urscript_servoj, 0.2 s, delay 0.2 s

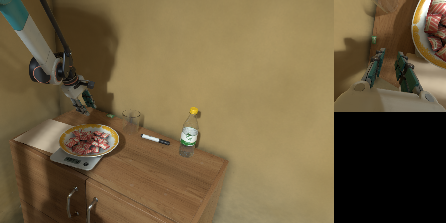R joints 19 60 138 -16 69 -62, 771 -330 101, 25 -36 -90, -65 62 -44, 36. Torso joints 200. Camera -305 -297 659, 83 -32 -46, -30 -95 12
servoj([0.3398, 1.0422, 2.4170, -0.2810, 1.1988, -1.0778])
rq_move(178)
set_torso([0.200])

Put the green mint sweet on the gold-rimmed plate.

servoj([0.3650, 1.0447, 2.4348, -0.2834, 1.0944, -1.3974])
